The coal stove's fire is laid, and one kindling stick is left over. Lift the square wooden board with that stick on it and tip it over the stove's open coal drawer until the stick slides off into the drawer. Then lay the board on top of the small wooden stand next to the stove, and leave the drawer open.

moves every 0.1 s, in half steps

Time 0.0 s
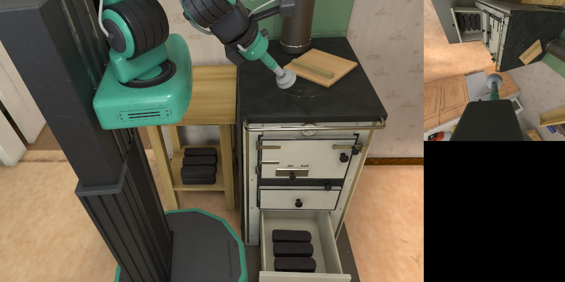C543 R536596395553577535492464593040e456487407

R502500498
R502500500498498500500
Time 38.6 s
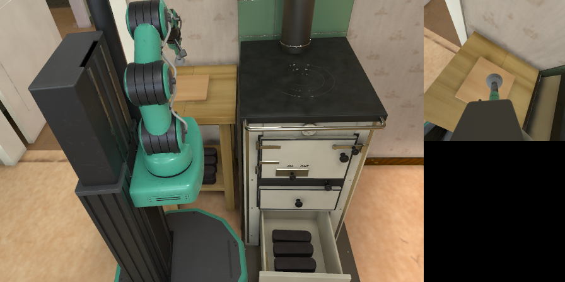C543 R456662547499585553585473545040e459575436

R501498496
R501498494
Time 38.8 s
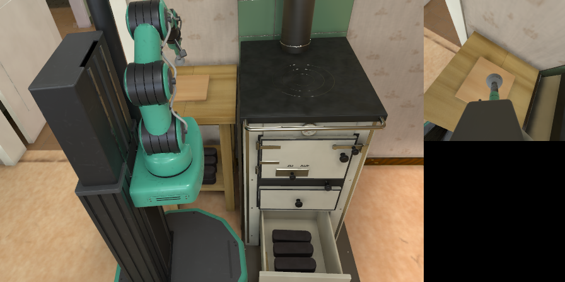C543 R456662547499585553585473545040e459575436

hold
hold
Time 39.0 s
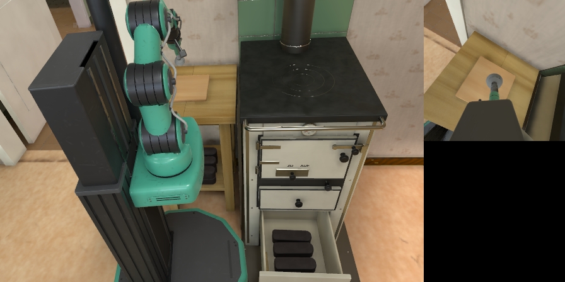C543 R456662547499585553585473545040e459574435

hold
hold
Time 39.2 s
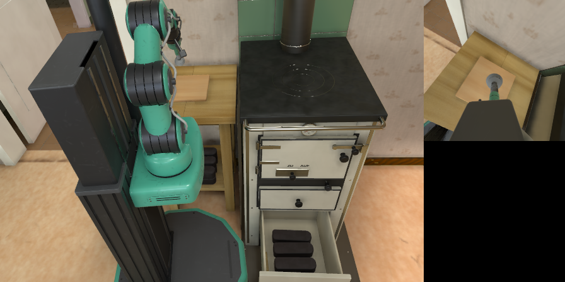C543 R456662547499585553585473545040e459574435

hold
hold
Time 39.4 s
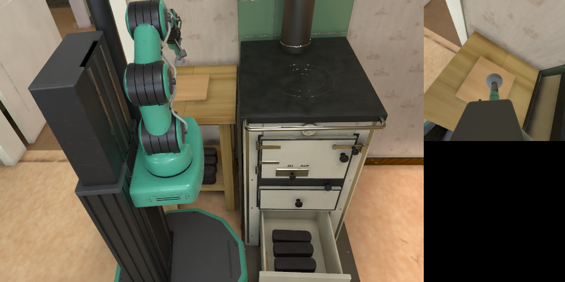C543 R456662547499585553585473545040e459574435

hold
hold
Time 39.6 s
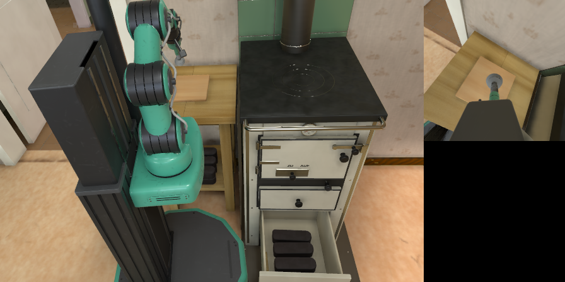C543 R456662547499585553585473545040e459574435

hold
hold
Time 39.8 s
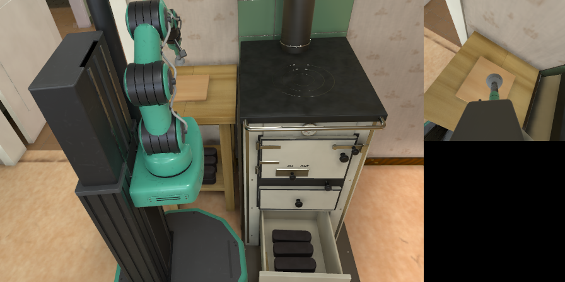C543 R456662547499585553585473545040e459574435

hold
hold
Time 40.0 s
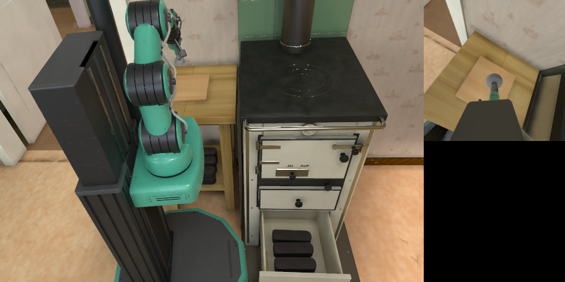C543 R456662547499585553585473545040e459574435

hold
hold
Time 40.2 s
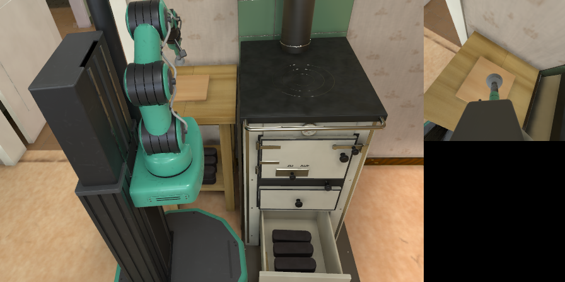C543 R456662547499585553585473545040e459574435

done
